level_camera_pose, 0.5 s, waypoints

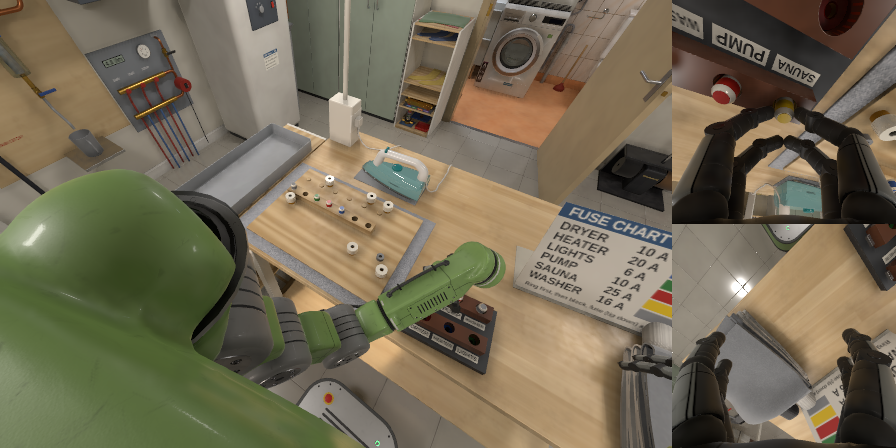R 591 562 24, 0 100 1, -29 -1 96, 126, tips 18 -74 147, 18 74 147, -18 74 147, -18 -74 147. L 290 704 332, 4 95 32, -99 1 12, 20, tips 18 18 146, 18 -18 146, -18 -8 143, -18 8 143. Base. Head 37 53. Camera 767, 0 80 61, 100 0 0
R648641256500600501471499596126t500500500i500500500m500500500r500500500 L573676333504595532401501512020t500500500i500500500m500500500r500500500 B500500500 E500500

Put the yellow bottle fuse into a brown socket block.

L572671334504595531401501511058t500520500i500482500m500476503r500524503 B500500501
